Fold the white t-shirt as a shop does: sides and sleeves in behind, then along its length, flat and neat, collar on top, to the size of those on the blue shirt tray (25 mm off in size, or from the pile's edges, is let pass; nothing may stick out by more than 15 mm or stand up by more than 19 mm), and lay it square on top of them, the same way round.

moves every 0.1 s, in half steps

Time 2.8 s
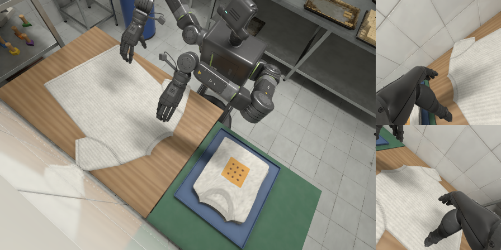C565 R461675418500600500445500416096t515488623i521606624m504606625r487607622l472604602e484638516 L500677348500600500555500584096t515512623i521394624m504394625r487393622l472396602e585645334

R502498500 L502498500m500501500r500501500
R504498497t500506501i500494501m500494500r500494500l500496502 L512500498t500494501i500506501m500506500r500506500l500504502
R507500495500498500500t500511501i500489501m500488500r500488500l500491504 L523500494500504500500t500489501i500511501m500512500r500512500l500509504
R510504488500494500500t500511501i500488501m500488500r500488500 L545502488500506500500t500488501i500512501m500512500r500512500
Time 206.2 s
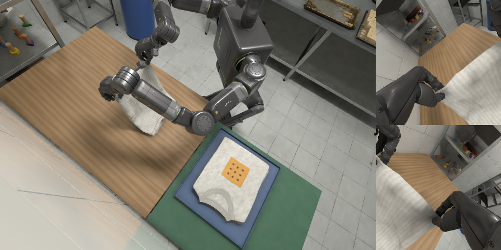C565 R471677408499600500404499527003t515534625i518553626m505552627r488547621l473549610e489641479 L446677360500600500585500447003t516467625i524449626m505448627r488453622l472451610e532662324

R500460502e507486495 L500460502e499468516
R500458502e507488495 L500456502e499468518
R501458504500500500500e507488495 L501460504e497470519
R501466504e506482497 L501468504e497476519
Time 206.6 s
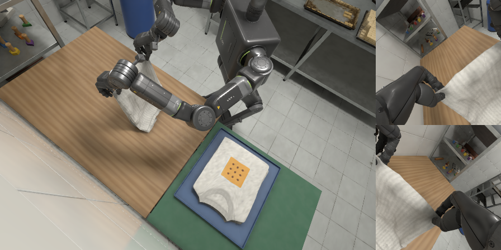C565 R471669408499600500404499527003t515534625i518553626m505552627r488547621l473549610e490638478 L446669360500600500585500447003t516467625i524449626m505448627r488453622l472451610e532656327

R501482504500500498500e504486499 L500482502e497490517
R500494502 Le496500513
R500500502500500500500
hold
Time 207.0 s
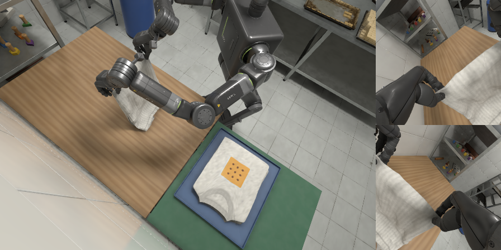C565 R471668408500600500404500527003t515534625i518553626m505552627r488547621l473549610e491637478 L446668360500600500585500447003t516467625i524449626m505448627r488453622l472451610e532655329

hold
L503494504
hold
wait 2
R502494502500498500500 L504494501500498500500
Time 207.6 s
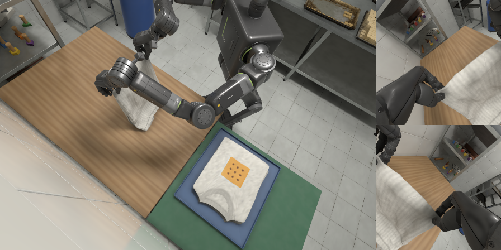C565 R471668408500600500404500527003t515534625i518553626m505552627r488547621l473549610e491636478 L446668360500600500585500447003t516467625i524449626m505448627r488453622l472451610e532655329

R504492501e501484504 L507490503500496502500
R505486503500496502500e501472508 L510486500501494504500
R505484503501496504500e501474508 L514484500503494504500
R505480503501494506500e503474504 L516480497503494504500
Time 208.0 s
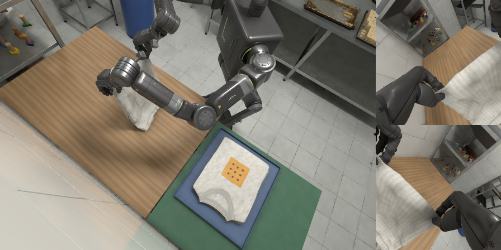C565 R471666408499600500403499525003t515534625i518553626m505552627r488547621l473549610e491633479 L447666360498600501587502450003t516467625i524449626m505448627r488453622l472451610e533656327

R507478505501492506500e503470506 L518478499503494506500
R505474505501492508500e504464513 L518472499503492508500
R505474507501492508500e504470511 L520474498503492506500
R503472508501490508500e504470513 L518472501503492506500
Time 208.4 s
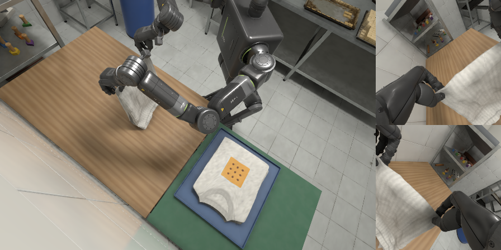C565 R472663408494600501402494520003t515534625i517553626m505552627r488547621l473549610e492627481 L450663359495600503589506454003t516467625i524449626m505448627r488453622l472451610e536656324

R502472510501490508500e505468517 L518472501503490508500
R500472510501490508500e507464517 L519470503503490508500
R502474510501490508500e507468517 L519474503503490508500
R502474510501490508500e507470519 L517474503503490508500
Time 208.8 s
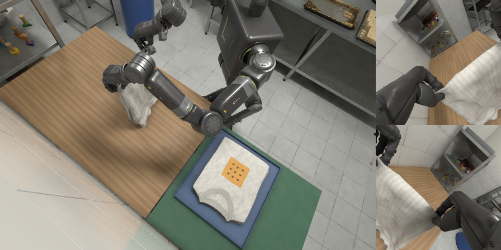C565 R471658409489599502402489514003t516534625i517553626m505552627r488547621l473549610e493620484 L453658359490599504591511460003t515467625i524449626m505448627r488453622l472451610e539656322

R500472510499490508500e507472519 L517472503503490508500
R498472511499490508500e510468521 L517472505503490508500
R498472513499488508500e508474523 L517472505503488508500
R496474513501488508500e508478521 L517474507501488508500
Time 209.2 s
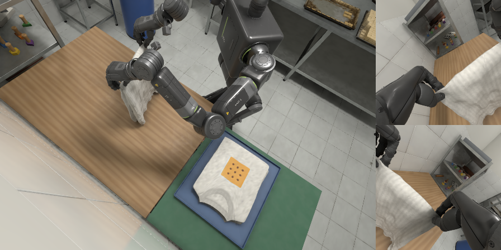C565 R471653411483599501402483506003t516534625i517553626m505552627r488547621l473549610e495614488 L456653359484598506593517468003t515467625i524449626m505448627r488453622l472451610e541656319

R496474513499488508500 L517472507501490508500
R496474513499490508500 L517472507501490508500
R497472515499490508500 L517472507503488508500
R497472515500488510500 L516472511501488508500
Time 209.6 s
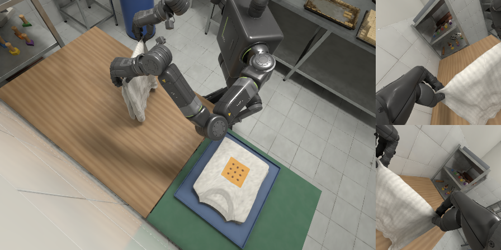C565 R469648413478598500403478498003t516535625i517553626m505552627r488547621l473549610e496612493 L459648360478597506594523475003t515467625i524450626m505448627r488453622l472451610e543656318

R493472517500488510500 L515472514501488508500
R491474518499488508500 L515472516501488508500
R489474520499488508500 L513472516501488508500
R487472521497486509500 L513472516501486508500
